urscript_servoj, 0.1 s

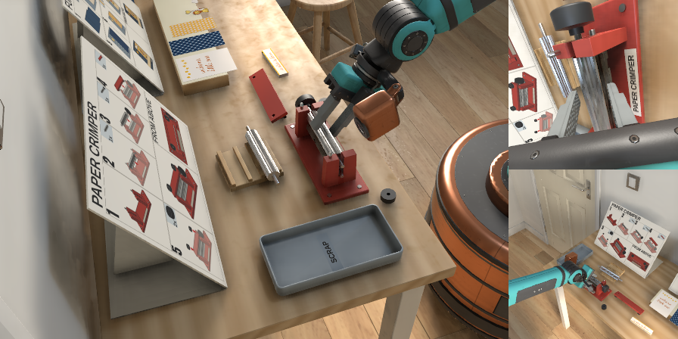R joints 8 -9 123 1 28 -91, 665 -89 73, 61 -9 -79, -78 11 -61, 38. Camera 1067 576 765, -24 -65 -72, -91 42 -7
servoj([0.1476, -0.1543, 2.1479, 0.0099, 0.4855, -1.5857])
rq_move(167)

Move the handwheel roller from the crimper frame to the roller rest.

servoj([0.1485, -0.1444, 2.1484, 0.0137, 0.4748, -1.5899])
